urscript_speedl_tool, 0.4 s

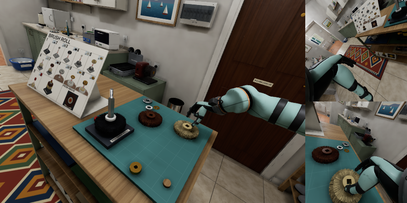R 212 305 458, -38 92 -5, -13 0 99, 31, tips 12 9 105, 13 69 106, 5 37 62. L -368 141 -108, 0 100 0, 53 0 -85, 81, tips 13 10 103, 18 -89 104, 3 -90 105. Base. Head -33 14. Camera 1241, 8 48 88, 99 -17 0

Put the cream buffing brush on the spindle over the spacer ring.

speedl(in_tool([-0.021, 0.002, -0.006, 0.00, 0.00, 0.00]), a=5) # right
rq_move(157) # right
set_thumb([0.000, 0.000, 0.000]) # right
set_index([0.000, 0.000, 0.000]) # right
set_middle([0.000, 0.000, 0.000]) # right
speedl(in_tool([0.000, 0.000, 0.000, 0.00, 0.00, 0.00]), a=5) # left
rq_move(0) # left
set_thumb([0.000, 0.000, 0.000]) # left
set_index([0.000, 0.000, 0.000]) # left
set_middle([0.000, 0.000, 0.000]) # left
set_base([0.000, 0.000, 0.000])
set_head([0.00, 0.00])
